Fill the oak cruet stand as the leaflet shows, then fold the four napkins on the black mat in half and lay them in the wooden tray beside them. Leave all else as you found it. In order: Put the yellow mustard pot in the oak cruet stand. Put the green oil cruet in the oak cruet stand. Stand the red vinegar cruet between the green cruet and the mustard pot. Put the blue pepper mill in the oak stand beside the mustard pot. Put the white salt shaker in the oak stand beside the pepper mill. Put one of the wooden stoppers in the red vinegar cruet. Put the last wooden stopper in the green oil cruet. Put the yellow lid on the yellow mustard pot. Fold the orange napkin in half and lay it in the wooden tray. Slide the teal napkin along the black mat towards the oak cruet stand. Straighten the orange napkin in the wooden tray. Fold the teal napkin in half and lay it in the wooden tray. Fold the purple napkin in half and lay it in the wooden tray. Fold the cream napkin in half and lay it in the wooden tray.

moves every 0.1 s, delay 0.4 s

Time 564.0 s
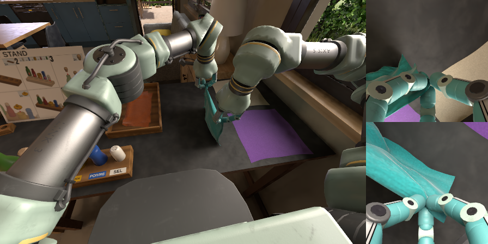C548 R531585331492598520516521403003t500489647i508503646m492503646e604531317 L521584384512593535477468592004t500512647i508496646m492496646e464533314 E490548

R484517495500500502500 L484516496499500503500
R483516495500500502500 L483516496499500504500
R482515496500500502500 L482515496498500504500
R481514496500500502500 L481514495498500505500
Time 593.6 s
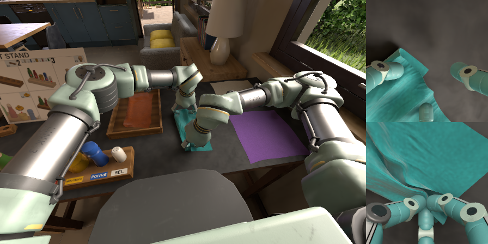C548 R506613325479596519513522403002t500490647i508503646m492503646e586554330 L499614378495593537497463593059t500538646i533481646m469481646e445544317 E490548

Lm493498501
Lt500492500i493504500m505504501
L499500498t500489500i490506500m509505500
L498501498t500489500i490506500m510505500
L495501498500500501500t500490500i490506500m511506500
L495500497t500498500i497502499m504501499
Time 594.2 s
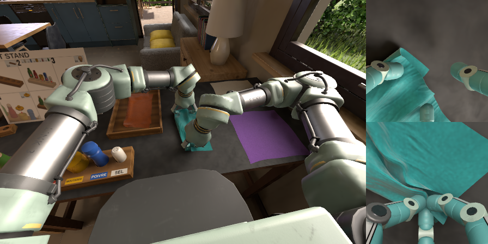C548 R506613325479596519513522403002t500490647i508503646m492503646e586554330 L499614378496593537496463593060t500538646i533481646m467481646e445545317 E490548

L495499497t500494498i492504497m508504497
L496499497t500490497i488507495m513506495
L496499497501501501500t500489496i487507495m513507495
L496499497
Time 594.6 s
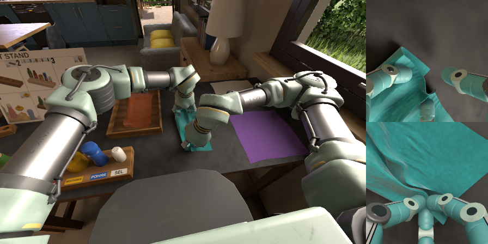C548 R506613325479596519513522403002t500490647i508503646m492503646e585554330 L499615378496593537496463593035t500525646i522487647m477488647e444545317 E490548

L496499496t500505502i505497503m495497503
L496499497t500507504i510494505m491495505
L496499497i511494506m490494506
L496499497i505497503m496497503
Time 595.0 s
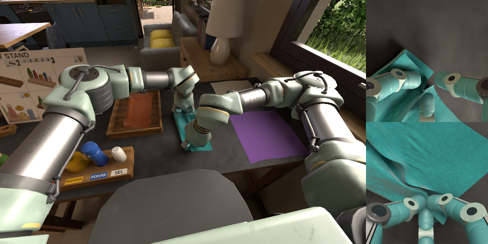C548 R506613325479596519513522403002t500490647i508503646m492503646e586554330 L498615377496593537497463593011t500515643i511494642m489493642e443544317 E490548

Li501499501m499499501
hold
Lm500498500
hold
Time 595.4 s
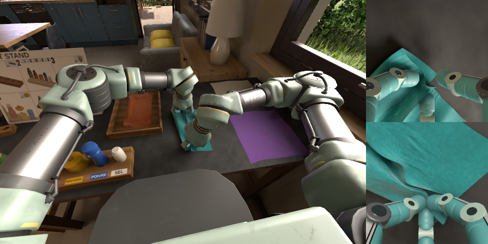C548 R506613325479596519513522403002t500490647i508503646m492503646e586554330 L497615377495593537497462593027t500521646i519489647m482490646e441544317 E490548

Li501499500
Lm500497500
hold
Lt500496500i496501500m504500500
L499499498t500495500i496502500m504501500
Lt500495500i496502500
L499498498500499499500t500495500i496502500m504502500
L500498498t500495500i496502500m504502500
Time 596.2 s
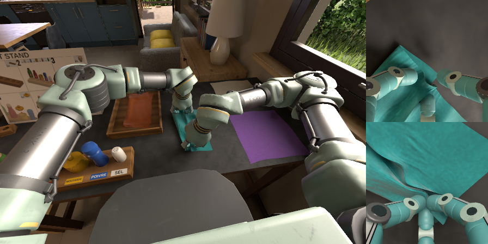C548 R506613325479596519513522403002t500490647i508503646m492503646e586554330 L496615376495593537497463593026t500521647i518490646m481490646e441544317 E490548

L500497497500499498500i496502500m504502500
Lt500498499i498501499m502501499
L500497497501499498500t500494497i492504496m507504496
Lt500490495i488507493m512506493
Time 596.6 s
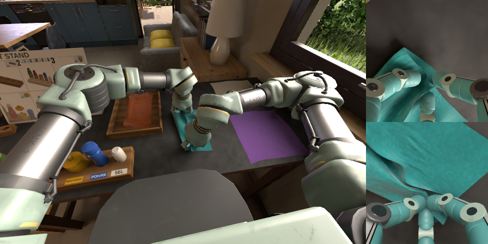C548 R506613325479596519513522403002t500490647i508503646m492503646e586554330 L496615376496593537497463593015t500514647i514492647m485492646e441544317 E490548

L500497498500499499500t500490495i487507493m513507493
L500497498500499499500t500493497m510505495
hold
Li492504495
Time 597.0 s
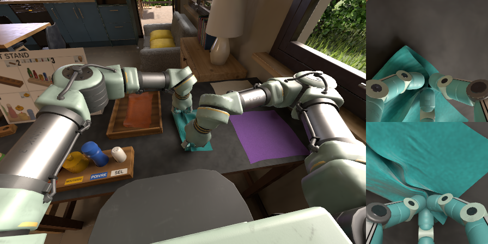C548 R506613325479596519513522403002t500490647i508503646m492503646e586554330 L497615375497593537495462593003t500509644i508495644m490495644e440544317 E490548

Lt500495497i493504496m509504496
Lt500496498i494503497m508503497
Lt500497499i495502498m506503498
Li496502498m505502498
L499499499t500498499i497501499m504501498
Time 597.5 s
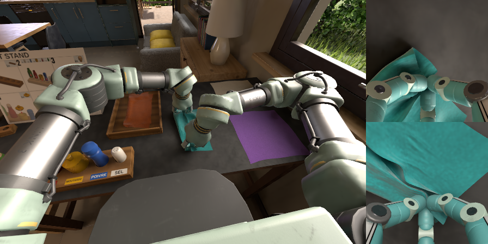C548 R506613325479596519513522403002t500490647i508503646m492503646e586554330 L497614375497593537494463593003t500509646i507496645m490495646e440544317 E490548

Lt500499500i499500500m503501499
Li497502500m504501500
hold
hold
Lt500498499m505502498
Lm506502498
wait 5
R500498499 L499497499
R500496499 L499496499
R499494499 L499493499501499500500
R499491499 L499491499
R499490498 L499488499
R499488498 L499487500501499499500
R499488499 L499487500
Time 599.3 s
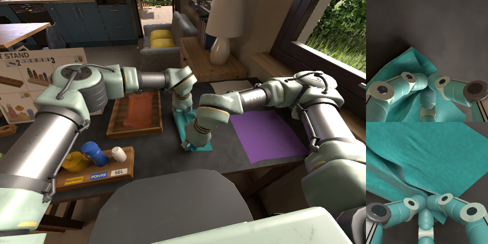C548 R506613325479596519513522403002t500490647i508503646m492503646e586554330 L497614375497593537494463593002t500509646i507497646m491496647e440544317 E490548

R499488499 L499487500501498499500
R499488499 L499487499
R499488499 L499487499
R499488499 L499488499500499500500
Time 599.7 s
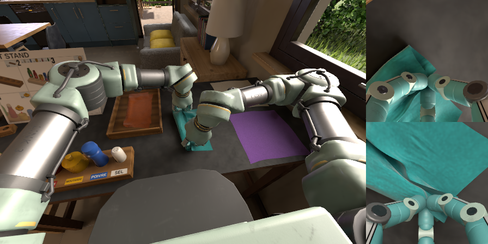C548 R506610325479596519513522403002t500490647i508503646m492503646e586552330 L497611376497592538493462592002t500509646i508497646m491496647e439541317 E490548

R499489499 L499488499500499500500
R499490499 L500490500
R499493499 L500492500501499500500
hold
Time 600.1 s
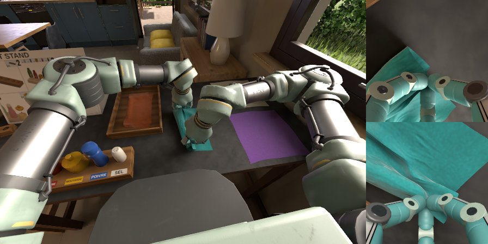C548 R506606325479596519513522403002t500490647i508503646m492503646e586549330 L497607376497592539491461592002t500509646i508497646m491496647e439539316 E490548

hold
hold
hold
R499497499 L499497499
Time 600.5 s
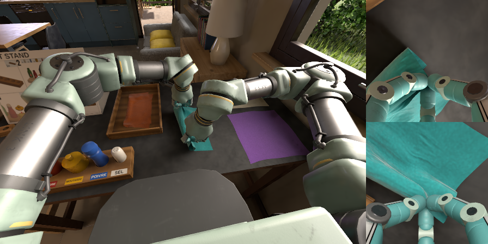C548 R506604325479596519513522403002t500490647i508503646m492503646e586548330 L497604376497592539490461592002t500509646i508497646m491496647e440538316 E490548

R499495499 L499495499
R499492499501500499500 L499492499
R499489499 L498488499
R498485499 L498484500501499499500
R498481500 L498481500
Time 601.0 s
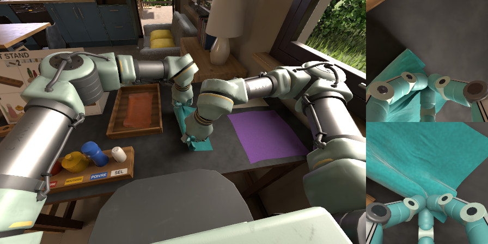C548 R506603325479596519513522403002t500490647i508503646m492503646e585547330 L497604376496592539490461591002t500509646i508497646m491496647e440537316 E490548

R498479500 L498479500502499499500
R498478500 L498478500
R498478500 L498478500
R497477501 L498478501501499500500
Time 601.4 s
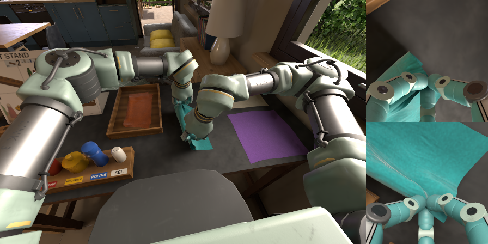C548 R505599325480596520513522403002t500490647i508503646m492503646e585544330 L496600377497592540489460591002t500509646i508497646m491496647e439535316 E490548

R497477501501500499500 L498478501502499500500
R498477501 L498477501
R498478500 L498477501502499499500
R498478500 L497477501
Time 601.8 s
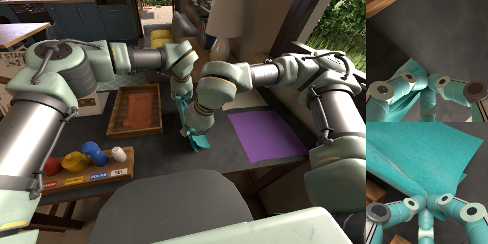C548 R505593326480596520513522403002t500490647i508503646m492503646e584540330 L496593377497591541488459590002t500509646i508497646m491496647e439531315 E490548

R498478500 L497478501501499499500
R497478501 L497478501501499499500
R496480503501500499500 L496480503502499499500
R494481505 L494482505
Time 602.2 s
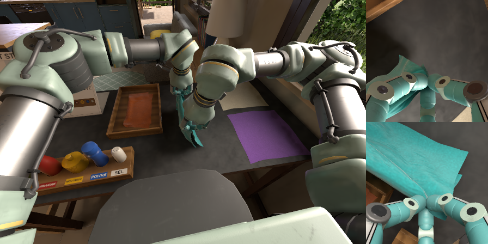C548 R505586326481596520513523404002t500490647i508503646m492503646e584535330 L495586378497590543487457590002t500509646i508497646m491496647e439527314 E490548

R492485507 L492484508503499499500
R490487510502500499500 L490486511
R488490513 L488489513503499498500
R487491515502501499500 L487491515503499498500
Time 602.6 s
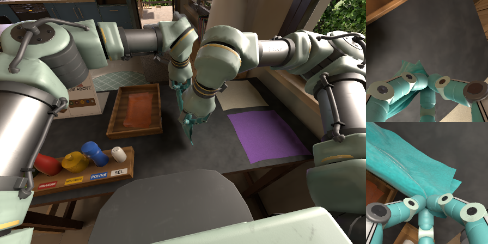C548 R504580328481596521514524404002t500490647i508503646m492503646e582531329 L495580379497590544486456589002t500509646i508497646m491496647e438524313 E490548

R487492516502501499500 L486492516503499498500
R486492516 L486492516503499498500
R486492516502500500500 L487492515503499498500
R486492515502500500500 L487492516504498498500
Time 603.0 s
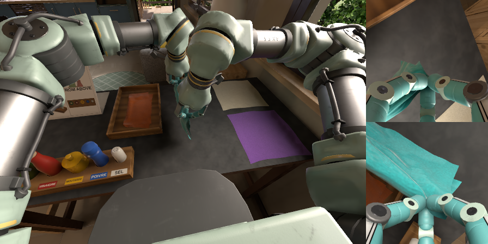C548 R500576332482596522514525404002t500490647i508503646m492503646e579528330 L491576383498589546484454587002t500509646i508497646m491496647e437523313 E490548

R486493515503500499500 L487492516
R487493515 L486492516504499499500
R487494516 L487493516503499499500
R488495516502500500500 L487495516503499498500
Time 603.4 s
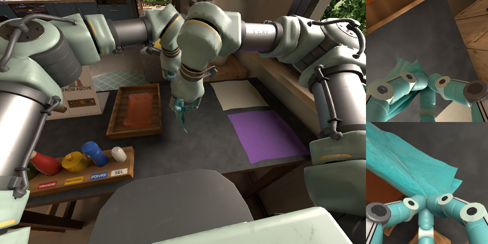C548 R496574337483595524513527405002t500490647i508503646m492503646e575526330 L487574389499587549482452586002t500509646i508497646m491496647e435523313 E490548

R488497516 L488496517503499498500
R489498516502500500500 L489498517
R489498517502500499500 L489498517503500499500
R489498517502501499500 L489499516503500499500
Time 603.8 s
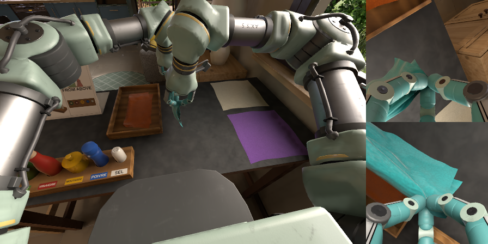C548 R492572343484595526513528405002t500490647i508503646m492503646e571524331 L483572395500585552480449584002t500509646i508497646m491496647e435524313 E490548

R489498516 L489498516503500499500
R489499516502501500500 L489498516
R490499516502500500500 L489498516502500499500
R490499516502500500500 L489499516503500499500
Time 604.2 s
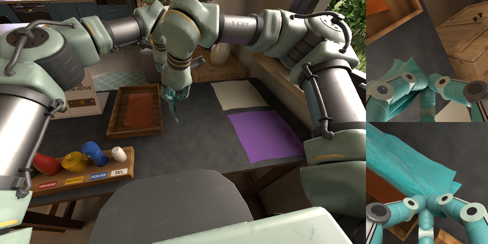C548 R489572349484595528513530406002t500490647i508503646m492503646e567524331 L480572401501584554479447582002t500509646i508497646m491496647e435527313 E490548

R490499516502500500500 L490499516
R490499516502500500500 L490499516503499499500
R490499514 L491499514
R492498511 L492499511502499499500
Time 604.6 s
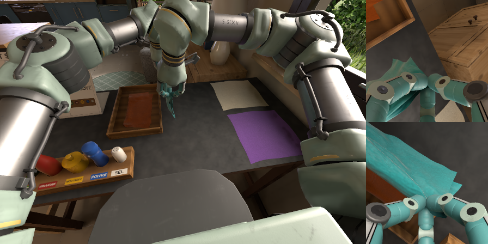C548 R485572354485594530513532406002t500490647i508503646m492503646e564524332 L476572407502583556479446581002t500509646i508497646m491496647e437529314 E490548

R494498508501500500500 L494499507
R496498505 L496499504
L497498502
R499499500
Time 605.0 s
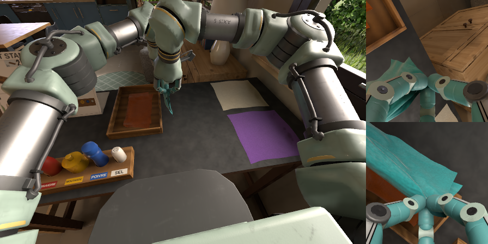C548 R482572359485594531513533406002t500490647i508503646m492503646e561524332 L473572412502581558477444580002t500509646i507497646m491495647e440531315 E490548

hold
hold
hold
hold
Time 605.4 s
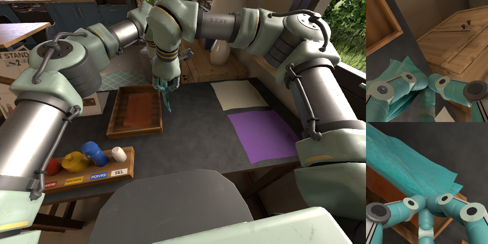C548 R481572361485594532513534407002t500490647i508503646m492503646e559524332 L472572414502581558477444579002t500509646i507497646m491495647e441532315 E490548

L500499497
L500499496
hold
hold
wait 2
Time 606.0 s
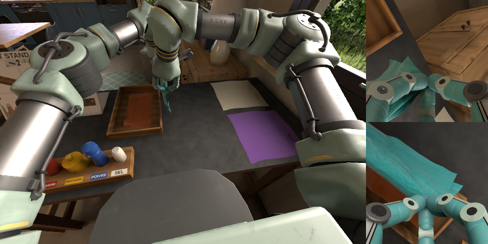C548 R481572361485594532513534407002t500490647i508503646m492503646e560524332 L473572414502581558477444579002t500509646i507497646m491495647e441532315 E490548

R499500499 L499500498
R499501499 L499502498501500499500
R499504498 L499505498
R499507498501500500500 L499508497
R499510498 L498512497500500499500
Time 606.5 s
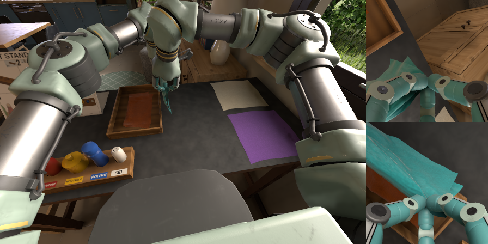C548 R481572361484594532513534407002t500490647i508503646m492503646e560524332 L473572413502581558477444579002t500509646i507497646m491495647e441531315 E490548

R499513498 L498515498500500498500
R498514499 L498518498
R498515499 L498519498501500498500
R497515499501500500500 L497519498501500498500
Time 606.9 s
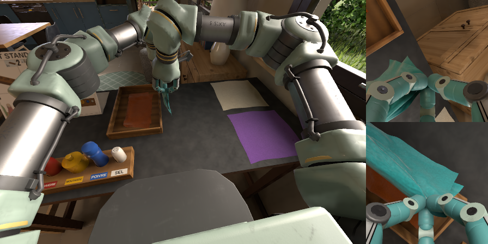C548 R481575361484593532513534407002t500490647i508503646m492503646e559526333 L472575413503581559476443579002t500509646i507497646m491495647e439533315 E490548

R497516498 L496519497
R495515498501500501500 L495518497500500498500
R493514497 L492515497
R489513497501500501500 L488513497500500500500
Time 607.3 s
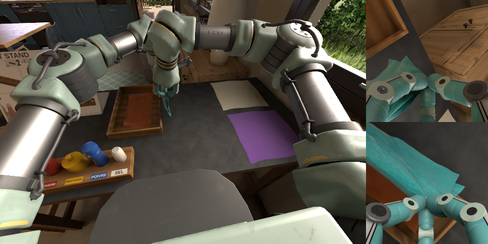C548 R480580361485593532513534407002t500490647i508503646m492503646e559529334 L472581413505580559475443579002t500509646i507497646m491495647e436537315 E490548

R486511497501500502500 L486511496
R483510496 L483509495500500502500
R481510495501501502500 L481507495500500503500
R480509495502501502500 L480506495500500503500
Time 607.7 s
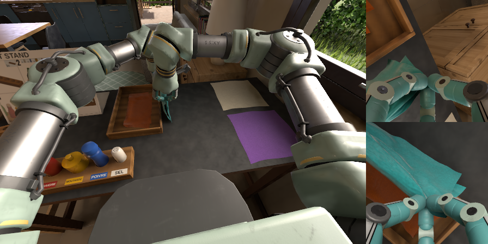C548 R478585361484593533513535407002t500490647i508503646m492503646e558532335 L470587413506580559475444579002t500509646i507497646m491495647e432540316 E490548

R480509496502500503500 L479506495499500503500
R479509495501500503500 L479507495499500503500
R480510495501500503500 L479508495499500504500
R480510495501500503500 L479508495499500504500
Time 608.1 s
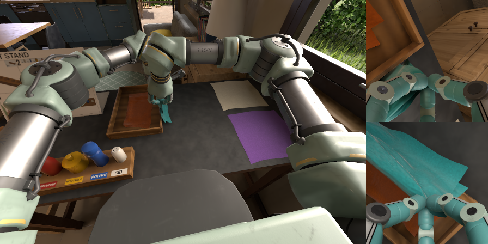C548 R473588360482592534511537408002t500490647i508503646m492503646e553535335 L464590412504581559476443579002t500509646i507497646m491495647e428541315 E490548

R480510495501500504500 L480509495499500504500
R480510496501500504500 L480509495499500504500
R480511495501500504500 L481510495499500504500
R480511495501501504500 L481510495499500504500
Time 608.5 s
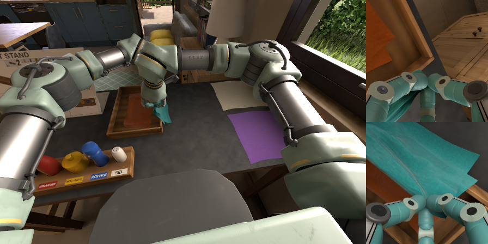C548 R466592359479591536510538408002t500490647i508503646m492503646e549539336 L457593411501581558478443579002t500509646i507497646m491495647e424542314 E490548

R480511495501501504500 L480511495499500504500
R480510495501500504500 L480510495499500504500
R480510496501500503500 L480510495499500504500
R480510495501500503500 L481509495499500504500
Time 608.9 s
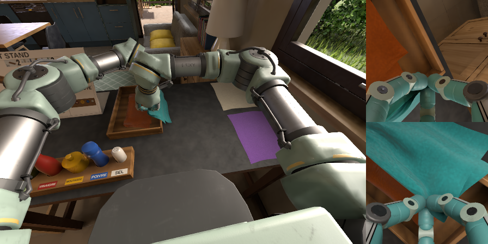C548 R459596358475590536508539408002t500490647i508503646m492503646e544543336 L451596410497582557481443580002t500509646i507497646m491495647e420543313 E490548

R481509495501500503500 L480509495498500504500
R481509495501500504500 L481508495498500504500
R481509495 L481508496499500504500
R481508495501501503500 L481508496499500504500
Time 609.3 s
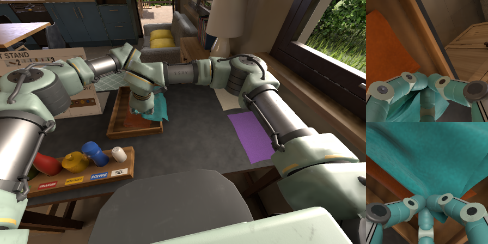C548 R453600356472589537506540409002t500490647i508503646m492503646e539547336 L444600409494583556483444581002t500509646i507497646m491496647e417544312 E490548

R481507495501500503500 L481508495499500505500
R481508496501501503500 L481507495499500505500
R481508495501500504500 L482507495499500505500
R481507496 L482507495499500504500
